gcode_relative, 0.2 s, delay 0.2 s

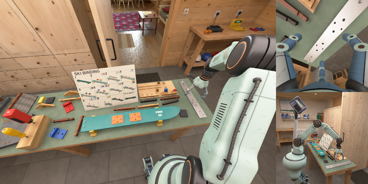R 440 -299 90, -1 0 -100, 12 -99 0, 119, tips 0 -67 146, 58 34 147, -58 34 147. Base. Head -9 52. Camera 46 199 678, 61 -9 -78, -15 -99 0

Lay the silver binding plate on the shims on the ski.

G91 G1 X2.8 Y-10.9 Z-10.4 A-0.1 B0.0 C-0.9 S118.5
